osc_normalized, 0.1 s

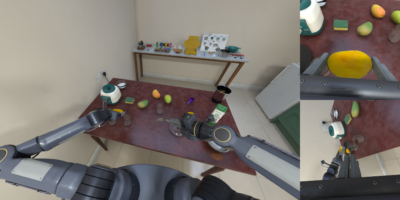R 333 -79 1146, 54 63 -55, -33 -44 -83, 2. L 483 297 985, 73 -12 -67, -16 -99 0, 95. Base. Head 6 46. Camera 52 8 1583, 69 7 -72, 10 -100 0

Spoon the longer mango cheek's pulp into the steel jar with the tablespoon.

[0.000, 0.000, 0.000, 0.000, 0.000, 0.000, 1.00, 0.000, 0.000, 0.000, 0.000, 0.000, 0.000, -0.70, -0.003, -0.021, 0.004, 0.000, 0.000]
